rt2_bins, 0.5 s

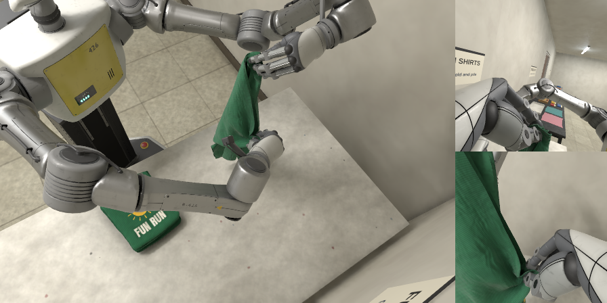R 637 119 377, -51 28 -81, 39 92 7, 0, tips 20 55 130, 25 65 137, 5 58 134, -11 54 132. L 582 171 612, -71 -44 -55, -28 89 -35, 0, tips 17 -42 135, 25 -57 136, 6 -54 136, -12 -52 132. Base. Camera 817 -301 1165, -25 39 -89, 81 58 3

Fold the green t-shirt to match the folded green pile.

0 147 111 143 139 112 85 255 128 128 128 128 128 128 128 128 128 128 128 128 144 141 126 126 127 170 255 128 129 128 128 128 128 128 128 128 128 128 128 128 128 128
